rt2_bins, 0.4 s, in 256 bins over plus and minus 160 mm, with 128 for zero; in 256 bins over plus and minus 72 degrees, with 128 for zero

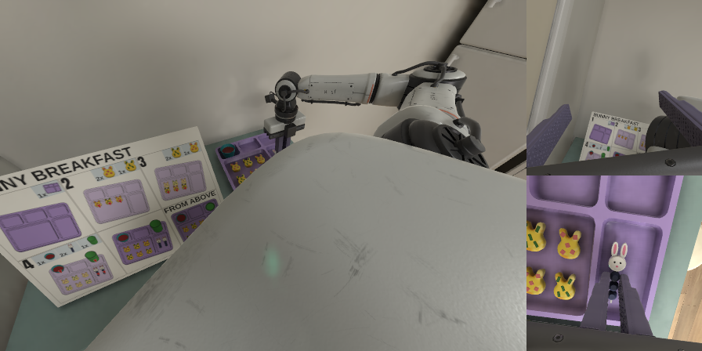R 310 -516 883, 0 0 -100, -53 -85 0, 14. L 93 358 1247, 82 -52 24, -58 -73 37, 128. Base. Head -58 50. Camera 111 -65 1350, 34 -55 -77, -85 -53 0

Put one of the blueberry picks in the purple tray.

0 128 128 118 128 128 128 197 128 128 128 128 128 128 0 128 128 128 128 128
